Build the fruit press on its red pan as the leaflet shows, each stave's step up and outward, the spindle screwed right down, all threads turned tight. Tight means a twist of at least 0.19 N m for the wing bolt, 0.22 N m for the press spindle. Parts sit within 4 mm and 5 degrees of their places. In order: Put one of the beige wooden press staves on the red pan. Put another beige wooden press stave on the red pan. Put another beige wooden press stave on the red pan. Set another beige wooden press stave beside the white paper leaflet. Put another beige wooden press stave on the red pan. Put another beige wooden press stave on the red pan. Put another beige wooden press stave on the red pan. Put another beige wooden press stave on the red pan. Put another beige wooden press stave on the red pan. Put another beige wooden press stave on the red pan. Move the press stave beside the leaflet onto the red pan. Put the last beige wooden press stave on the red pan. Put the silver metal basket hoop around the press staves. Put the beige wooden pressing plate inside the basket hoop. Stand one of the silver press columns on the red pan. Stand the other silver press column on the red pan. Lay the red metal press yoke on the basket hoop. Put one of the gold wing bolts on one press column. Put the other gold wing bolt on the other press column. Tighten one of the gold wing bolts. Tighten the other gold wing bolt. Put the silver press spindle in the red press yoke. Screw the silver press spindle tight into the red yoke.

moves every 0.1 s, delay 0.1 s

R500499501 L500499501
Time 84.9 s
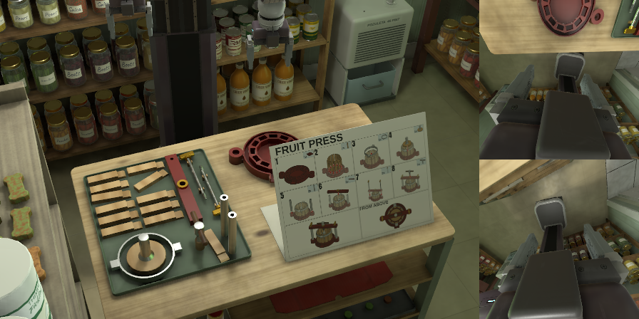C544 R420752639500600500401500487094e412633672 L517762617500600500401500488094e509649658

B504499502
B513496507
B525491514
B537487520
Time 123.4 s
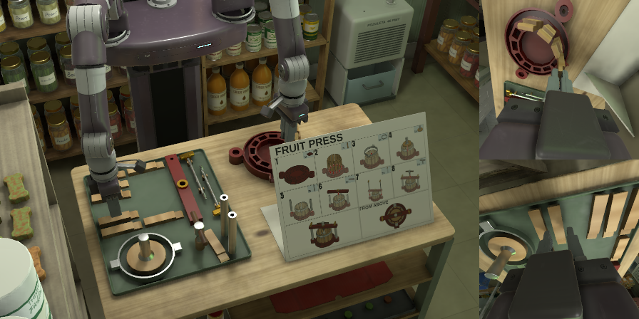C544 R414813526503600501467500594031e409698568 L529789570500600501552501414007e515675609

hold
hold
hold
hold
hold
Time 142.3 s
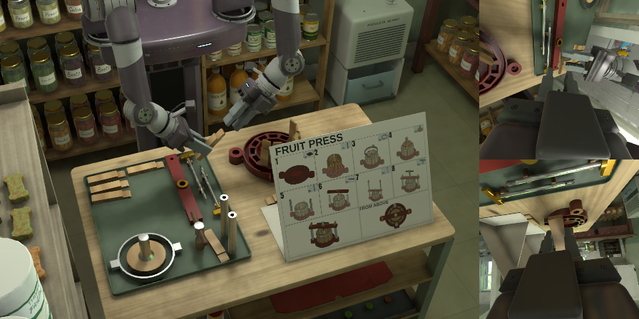C544 R475793565568571518469505595023e424689582 L490777570434571475431430482024e516674613

hold
L495502501500500501500
L490505500
L487507498500499501500
L486508497500499501500
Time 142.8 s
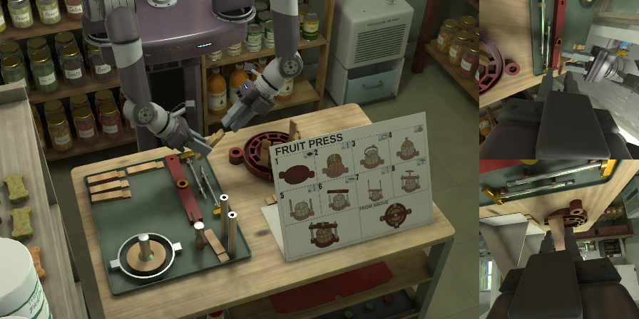C544 R475793565568571518469505595023e424689582 L488778570434570475432429481024e516675612

L488509497
L491507498
L495504500
L499500501500500500476
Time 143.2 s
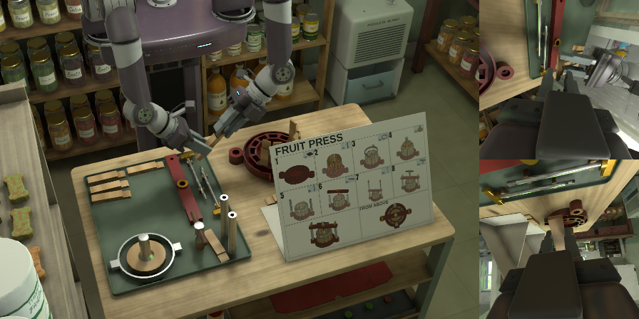C544 R475793564568571518469505595023e424689582 L483782568433570475433429481024e513679609

hold
L500499501
hold
R500499501500500500511
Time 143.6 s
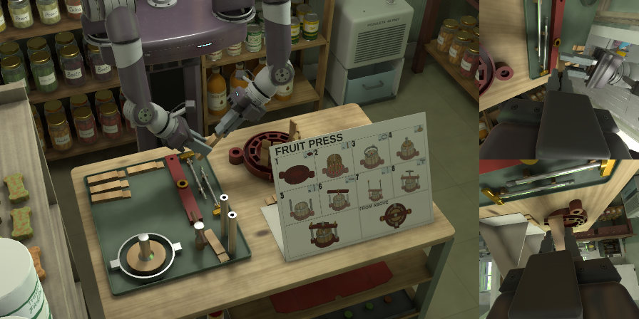C544 R475793565568571519469505595023e424689582 L482783568433570475433429481007e513679609

hold
hold
hold
R498498500
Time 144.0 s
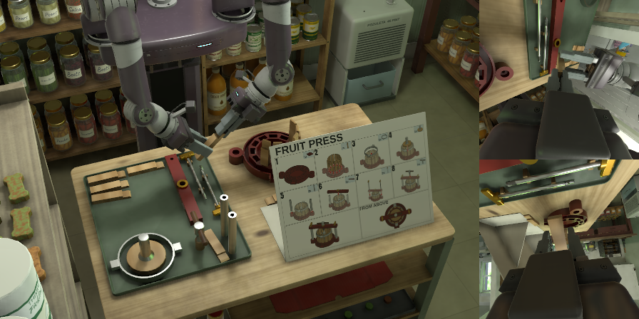C544 R475793565568571519469504595034e424689582 L483783568433570475433429480007e513679609

R495494499
R491491499500500500497 L500499501
R485490499500500502500 L504497502501500498500
R480493500499500504500 L508496504502499495500
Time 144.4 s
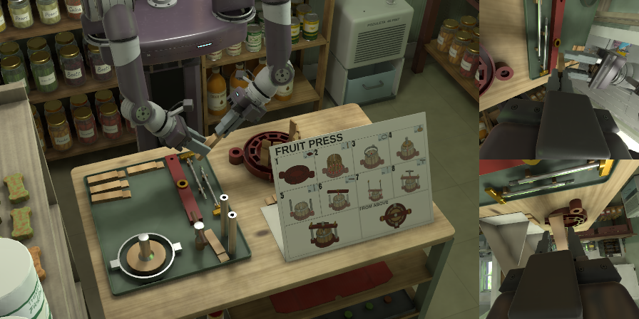C544 R473791564568571519469505595033e422688582 L483783568433570475433429480007e513679609

R475502502499499509500 L513499506507497488500
R471512505500498515500 L518505509513495480500
R465519507500498520500 L523508510516492474500
R461523508500498523500 L526508510517491470500
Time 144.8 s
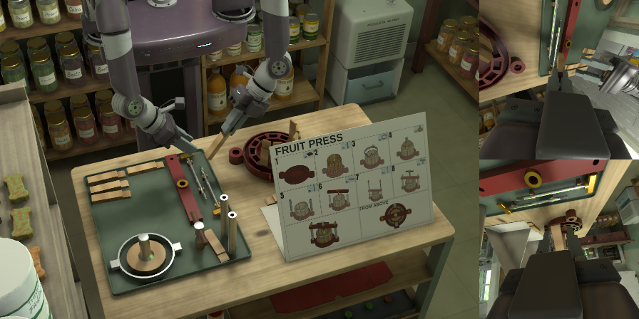C544 R463792564558579519468501595031e419684583 L488783571447582480423443471007e510673611

R455527509500497526500 L525506509516491470500
R449529510499497529500 L522505507513492473500
R448528510499497529500 L521505506508494479500
R455524509499497526500 L522507507505496486500
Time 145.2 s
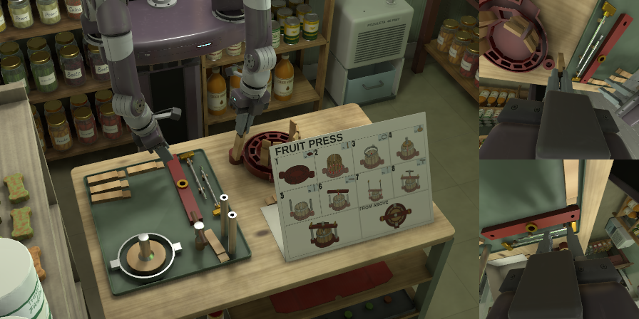C544 R444803568526594521466489593031e420684581 L499786574486599496413486452007e502669611

R466518507499498521500 L521508508503497492500
R477512505499498515500 L517508507501499496500
R487506503499499509500 L511506506
R494502502 L505502504
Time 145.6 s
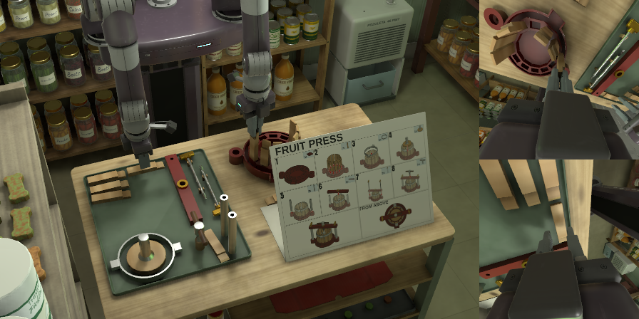C544 R428811571497598521468479592031e424687577 L507789576500600500415500448007e502671609

hold
hold
hold
hold
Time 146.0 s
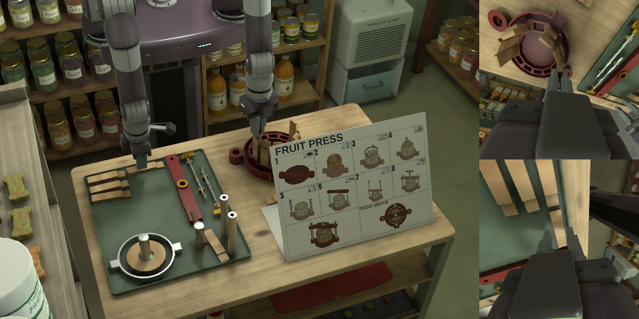C544 R427812571493598520468479592031e424688577 L508790577500600500414500448007e503671609

R500506502 L500503502
R499512503500499500500 L500506503499500501500
R498515503 L500509502
R499515503 L500511501
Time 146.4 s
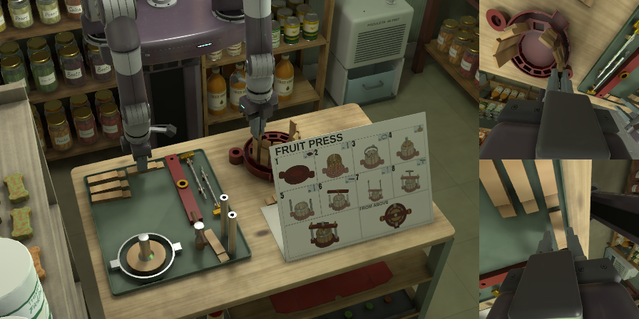C544 R427815571493598520468478592031e425690576 L508791577499600500414499448007e503672608

R499513503 L500512501
R499510503 L500511501
R499505502499500500500 L500507501
R500502501499500500469 L500505501500500500513
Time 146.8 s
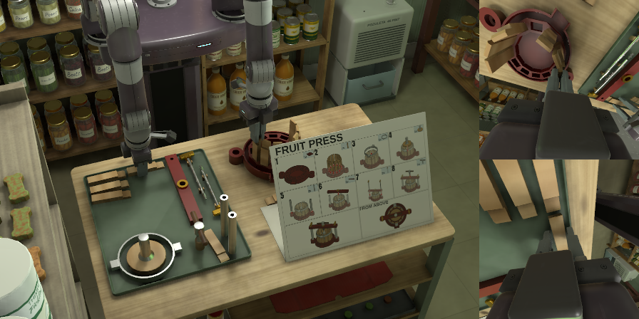C544 R426821572493598520467478592031e425695574 L508796577499600500414499448007e504675606

hold
hold
hold
R500499501 L499497502
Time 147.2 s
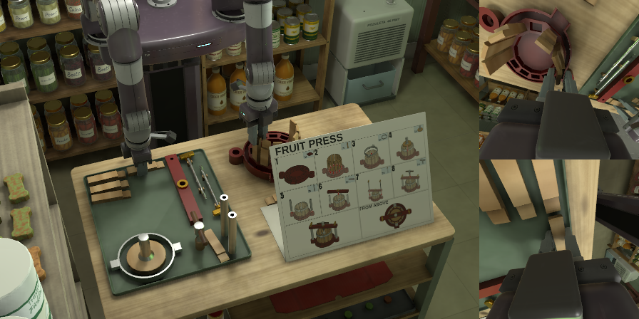C544 R426821572493598520467479592024e425696574 L508797577499600500414499448020e504677605

R500492501 L499492502
R502484501500500499500 L499485501500500500504
R510480499500500495500 L498479500499501502500
R521479499501501489500 L496476500498502504500
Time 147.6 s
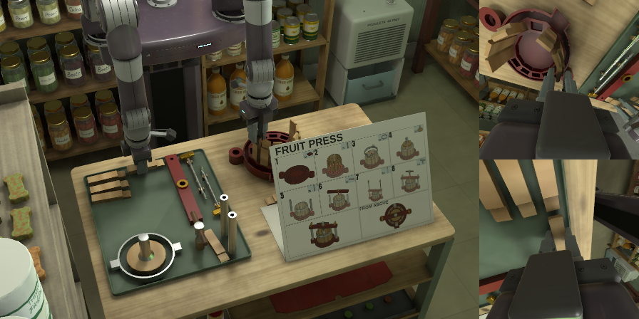C544 R427818572494598519467480592024e425693575 L508794577499600500414499448024e503674607

R538477496501502481500 L492481498496505508500
R552475493501503474500 L487487496494509514500
R558474491501503471500 L482489493490513520500
R558473490501503470500 L477487491486515524500
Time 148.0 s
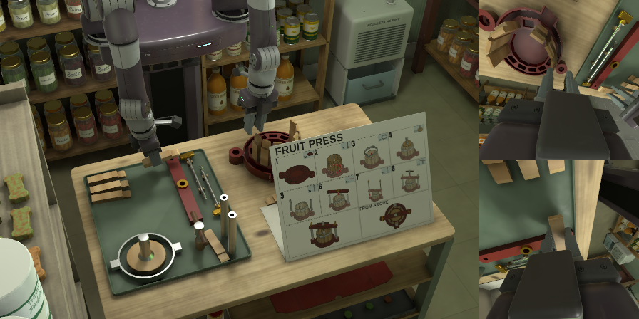C544 R441809571517596520465487593024e424686579 L505787576487599495412486455024e505669612

R555472490500503471500 L474485490482516526500
R553472491500503472500 L472482489479517528500
R545476493501503476500 L476483490480515524500
R532483495501502482500 L484488493484510517500
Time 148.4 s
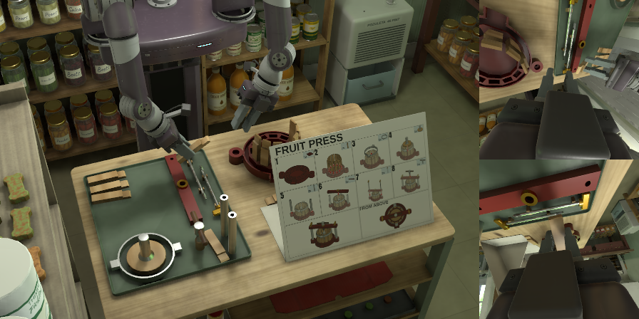C544 R465798566554582519467500594024e423687582 L494781572450584481417447484024e512671614

R518489497500501489500 L491493496490505511500
R507495499500501495500 L495496500
hold
hold
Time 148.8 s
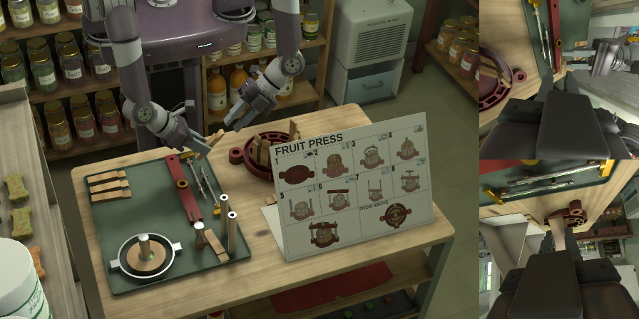C544 R474793564568571519469505595024e423689582 L490777570434571474426432501024e516674613

hold
hold
L495503499501499501500
L490506498502498501500
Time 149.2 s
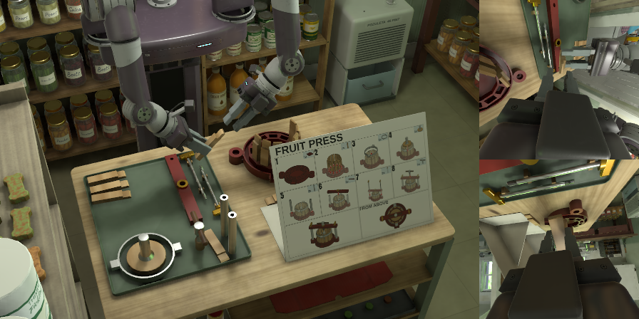C544 R474793564568571518469505595024e423689582 L490777570434571474427432501024e516674613

L486510497503498501500
L485511496503498501500
L487510497502498501500
L490508498
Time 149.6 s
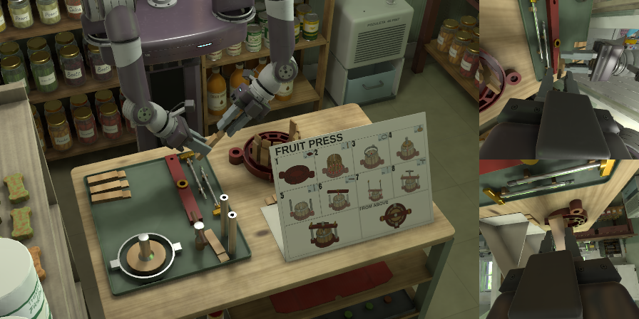C544 R474793564568571518469505595024e423689582 L484781568434571475428431497024e514678610

hold
L498500501500500500476
hold
L500499501
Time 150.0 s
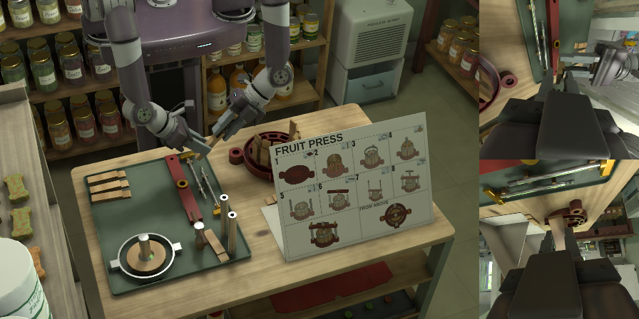C544 R474793564568571518469505595024e423689582 L482783568433570475428430495020e512680608

hold
R499499501500500500511
hold
hold
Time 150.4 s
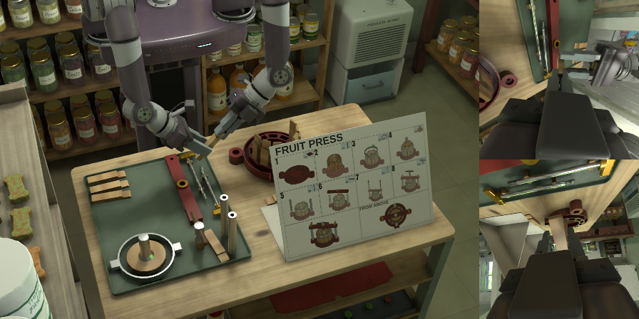C544 R474793564568571518470505595035e423689582 L482783568433570475428430495007e512680608

hold
R499499501
R495494500
R489489498500499500496
R481490496500499503500 L503497503500500498500
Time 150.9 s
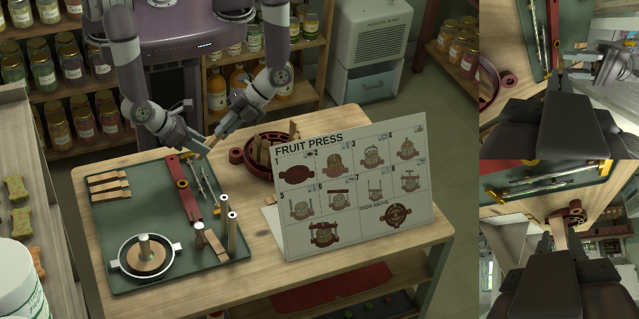C544 R473791564568571518469505595035e423688582 L482783568433570475428430495007e513680608

R474496493500499508500 L507496507501501494500
R464508489501499517500 L513499514504502486500
R455518485502499524500 L517504521507504477500
R448524483502498529500 L522507527510505469500
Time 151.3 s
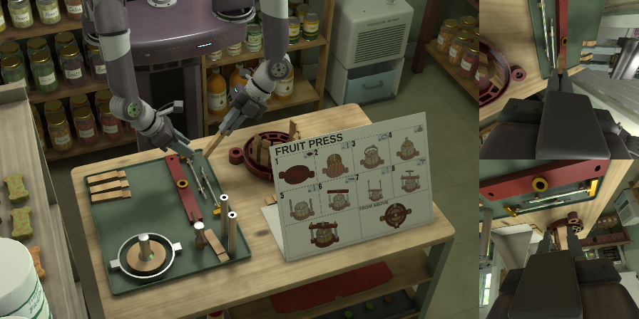C544 R460792560555581520468498595031e418684582 L486783572444580479419442494007e511676610

R443526481501498532500 L526507531512506464500
R439527479500498534500 L525504527511506466500
R437527478500498535500 L521503520509505472500
R441524479501498533500 L520505512506503481500
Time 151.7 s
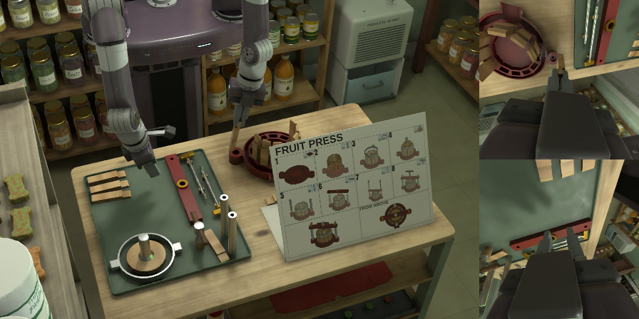C544 R435803552514596524469481593031e418687575 L496786583485599496401485496007e502666614

R448520481500498529500 L521508506504502489500
R461515487499498523500 L520508502502501494500
R475509492499498516500 L517507501
R487504496499499509500 L510504501
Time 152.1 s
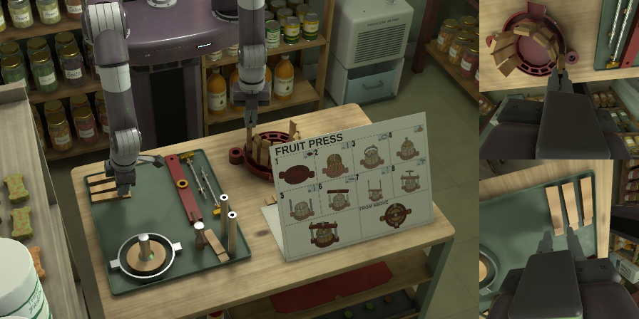C544 R416811545478594525476470592031e419698569 L505789584500600501400500498007e500668612

hold
hold
hold
hold
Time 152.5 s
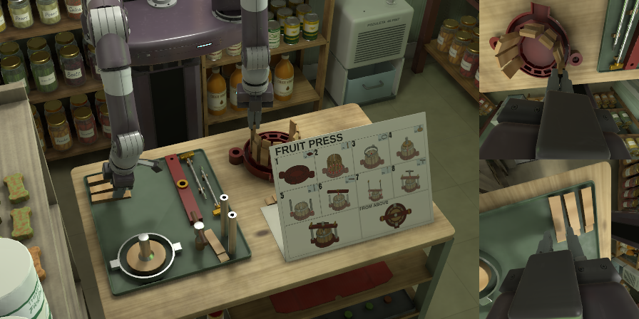C544 R414812544473593524477469592031e420700568 L506790584501600500400501498007e502669611

hold
hold
R498505503 L501503503
R496510505501500500500 L501506504499500501500
R496513505 L500509503
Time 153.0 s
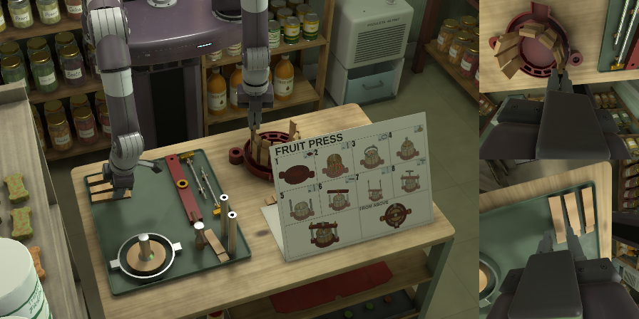C544 R413814545473593525477469592031e420701568 L506791585500600501400500498007e502669611

R496513504 L500511501
R496512504 L500513501
R497509504 L500512502
R498504503 L500507502
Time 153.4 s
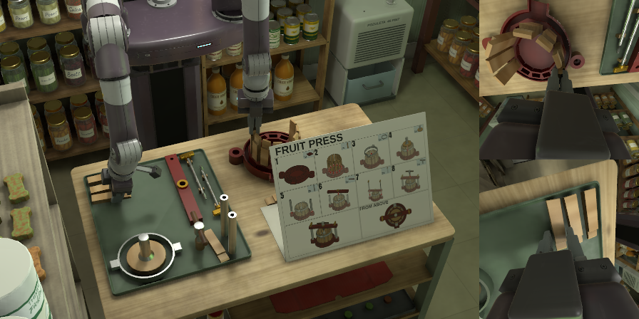C544 R411819546473593526477468592031e419705567 L507796585500600500400500498007e503673608

R499501502499500500469 L500502501500500500513
hold
hold
hold
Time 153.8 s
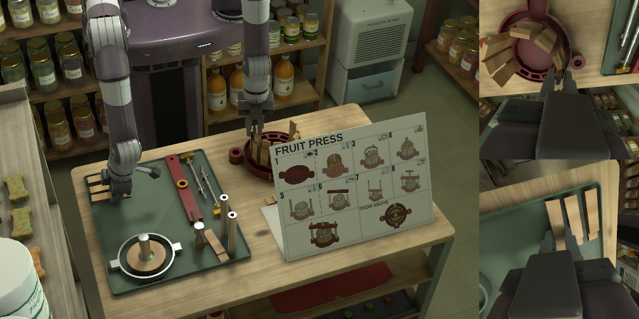C544 R411820547473593525477469592024e419706567 L507797585500600500400500498020e503674607

R500499501 L500498501
R500493501 L500495501
R501486501 L500491501
R508482504500500497500 L500486501
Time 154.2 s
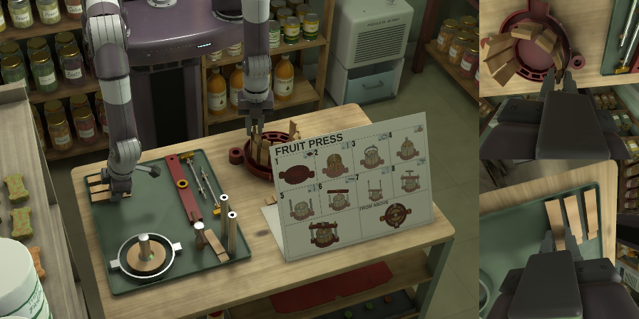C544 R411818546473593525477469592023e419705567 L507796585500600500400500498020e503674607

R517480507500501493500 L499482501500500501504
R531480511500501487500 L498481500499500502500
R544480514499501482500 L496483498498500504500
R554479517498501478500 L494488495497500507500
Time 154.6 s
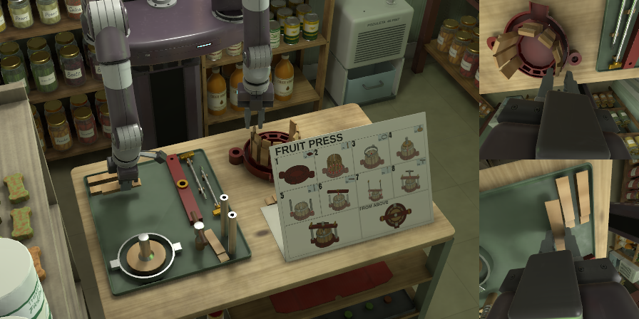C544 R421810549486596524474473593023e420696570 L506789585498600499400498498024e502668612

R559477518498502475500 L490491493496501510500
R561476519499502474500 L485490488494501515500
R561475518499502473500e503486519 L480487484492501519500e507500502
R560474519498501473500 L477484481490501523500e514502501
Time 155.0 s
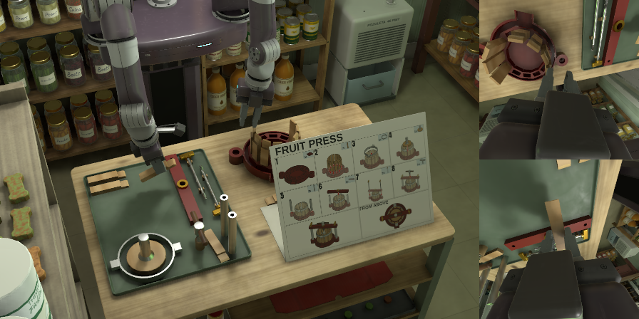C544 R446801557519596521469486594023e423686577 L501785580480598492402480500024e505666614

R558474518498501474500 L476482480489501524500
R553477516498502476500 L478483480490501522500
R544480513498502480500 L482486484491501519500
R531485509499501485500 L487490490493501514500
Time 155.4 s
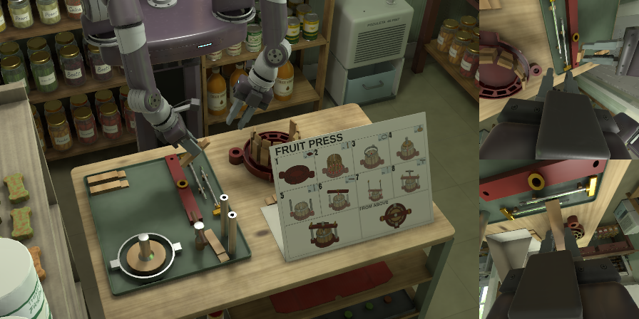C544 R469791564551584517469500595023e425682585 L491778572451585481413451506024e510668614

R520489506500500490500 L492493494496500509500
R510494503 L496496498
L498498500
hold
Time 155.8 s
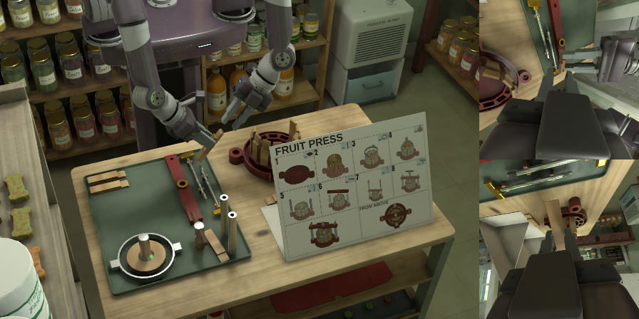C544 R477788565560578516469504595023e426682588 L488776569442578477419442509024e512670613

hold
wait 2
L495504500501497502500
L491509499503494503500
L488512498505492503500
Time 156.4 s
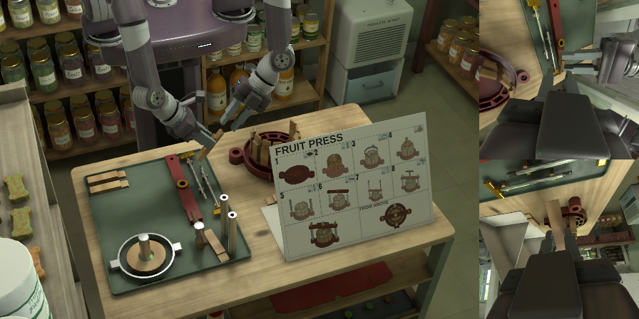C544 R477788566561578516469504595023e426682588 L487777569441577476420440506024e512670613

L486514497505492503500
L488512497503495503500
L491509498
L495504499500499500500
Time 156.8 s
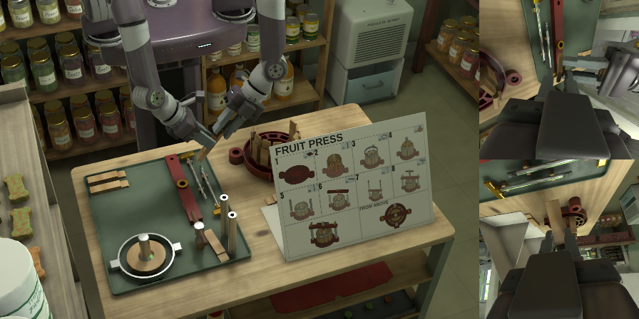C544 R477788565561578516469504595023e426682588 L482783568440576476422437495024e510675609

L498501500499499500476
L500499501499500500500
hold
hold
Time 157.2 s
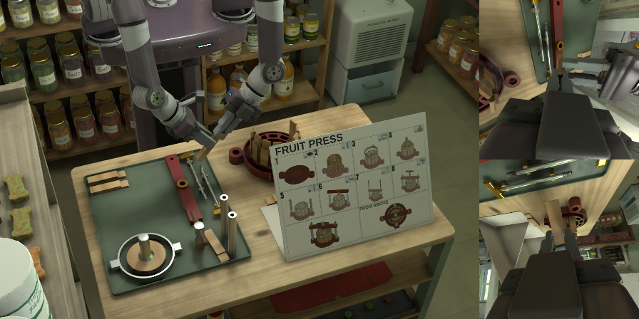C544 R477788565561578516469504595023e426682588 L481784567440576475422437495007e509676608

R499499501500500500512
hold
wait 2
R499499501
R495494500
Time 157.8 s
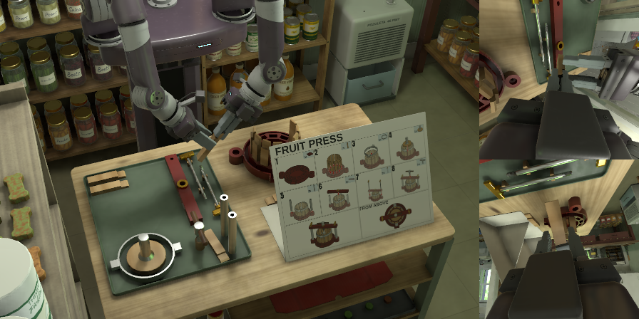C544 R477788566561578516469504595035e426682588 L482784567440576475422437495007e509676608

R490489499499500500496 L500499502
R482489497499500501500 L502497504500501499500
R474495497499500504500 L505495507500502496500
R464506495498500508500 L511498515499507490500
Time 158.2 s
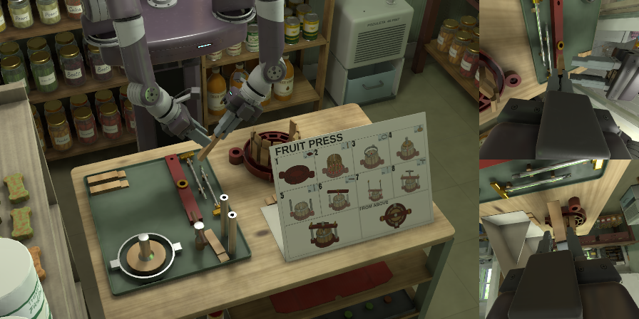C544 R473785565560578516469505595031e423679589 L482783568440576475422438496007e510676608

R454518493497500513500 L517502524499512482500
R445525492496500516500 L523505535500519474500
R439528491495500517500 L527506543502524469500
R436529491495499518500 L529506544504526469500
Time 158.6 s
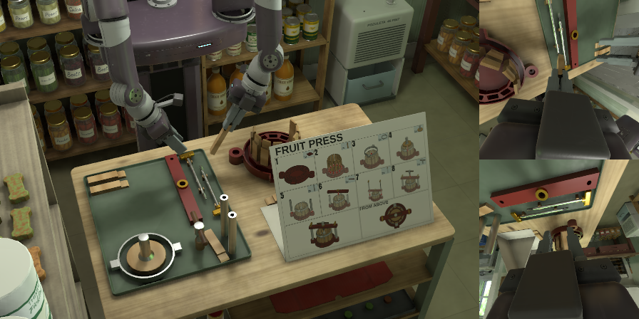C544 R454791561547587512469503595031e417679587 L489784577457588483410458511007e507669613

R435530491495500519500 L527505540505524472500
R435530490495500519500 L522504530505520478500
R437528490495500519500 L517504520504514484500
R443525492495500517500 L515506508503509490500
